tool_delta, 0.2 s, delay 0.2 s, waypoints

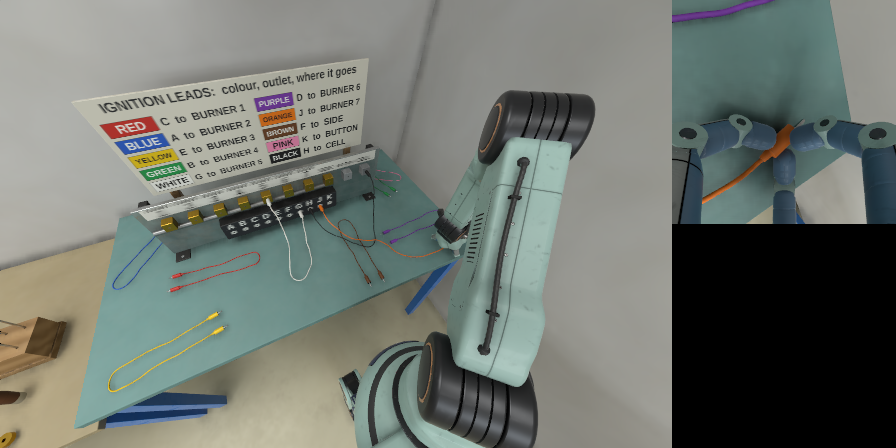R 436 715 478, 41 85 34, 87 -26 -41, 13, tips 0 -16 132, 12 7 132, -11 7 132. Base. Camera 1547, 0 78 62, 100 0 0

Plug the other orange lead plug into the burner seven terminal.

R513507476500500500487t500505498i496498498m505496496 B500500500
